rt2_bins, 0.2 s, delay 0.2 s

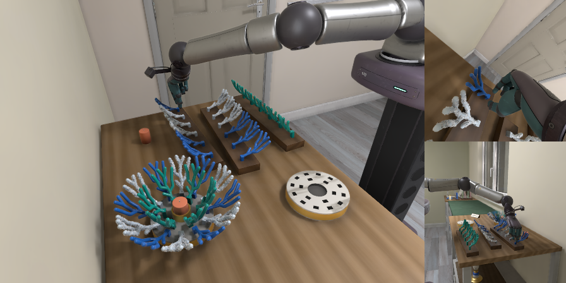R 641 -383 59, -6 0 -100, 6 -100 0, 11, tips 15 28 124, 15 64 125, 6 44 75, -10 40 66, -22 39 60. Base. Camera 810 531 508, -25 -78 -57, -94 34 -6

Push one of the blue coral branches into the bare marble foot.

0 128 128 127 128 128 128 254 128 130 128 128 126 128 128 128 128 128 128 128 128 128 128 128 128 128
